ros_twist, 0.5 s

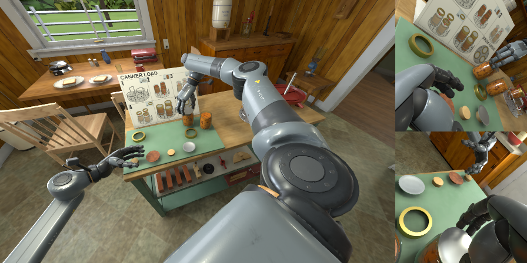R 627 -363 117, 0 0 -100, -13 99 0, 61, tips 17 7 124, 27 84 125, 6 84 124, -13 40 64. L 500 -34 105, -47 -88 -11, -85 42 32, 88, tips 17 5 123, 28 -99 124, 6 -100 125, -17 -99 121. Base. Head -37 46. Camera 115 -49 563, 55 -42 -72, -60 -80 0

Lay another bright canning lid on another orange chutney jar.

right_twist: {linear: {x: -0.001, y: 0.001, z: -0.005}, angular: {x: 0.00, y: 0.00, z: 0.00}}
right_gripper: {position: 0.072}
right_thumb: {thumb_x: 0.000, thumb_y: -0.014, thumb_z: 0.000}
right_index: {index_x: 0.002, index_y: 0.019, index_z: 0.000}
right_middle: {middle_x: 0.000, middle_y: 0.015, middle_z: 0.000}
right_ring: {ring_x: 0.000, ring_y: 0.000, ring_z: 0.000}
left_twist: {linear: {x: 0.000, y: 0.000, z: 0.000}, angular: {x: 0.00, y: 0.00, z: 0.00}}
left_gripper: {position: 0.088}
left_thumb: {thumb_x: 0.000, thumb_y: 0.000, thumb_z: 0.000}
left_index: {index_x: 0.000, index_y: 0.000, index_z: 0.000}
left_middle: {middle_x: 0.000, middle_y: 0.000, middle_z: 0.000}
left_ring: {ring_x: 0.000, ring_y: 0.000, ring_z: 0.000}
cmd_vel: {linear: {x: 0.000, y: 0.000}, angular: {z: 0.000}}
head: {pan: 0.00, tilt: 0.00}
